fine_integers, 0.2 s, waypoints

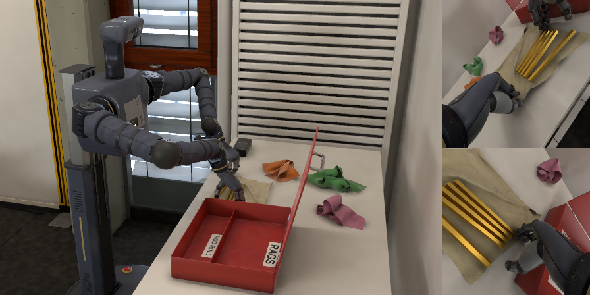R 484 -3 827, -23 -15 -96, 95 19 -26, 60, tips 15 9 125, 21 84 125, 4 84 125, -12 85 122, -27 87 110. L 405 248 822, 3 -1 -100, -95 32 -3, 0, tips 15 -40 125, 21 -51 126, 4 -49 125, -13 -47 121, -27 -49 109. Base. Camera 1031 -1624 1747, -31 87 -38, 94 33 0
48430,-260,82717,-19028,-23558,4118,5994,1469,928,12457,2090,8438,12543,396,8407,12535,-1237,8498,12203,-2737,8727,10962,40531,24773,82185,-18223,25418,-374,0,1471,-4034,12519,2135,-5137,12597,380,-4922,12535,-1299,-4695,12121,-2720,-4880,10936,0,0,0

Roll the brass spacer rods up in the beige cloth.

48222,805,82703,-19017,-23566,4119,5983,1480,1002,12429,2103,8382,12531,402,8370,12538,-1232,8468,12196,-2731,8724,10963,40511,24821,82194,-18218,25425,-371,0,1609,-5282,12089,2048,-4339,12307,414,-4622,12386,-1295,-4677,12112,-2707,-4952,10935,2,0,2
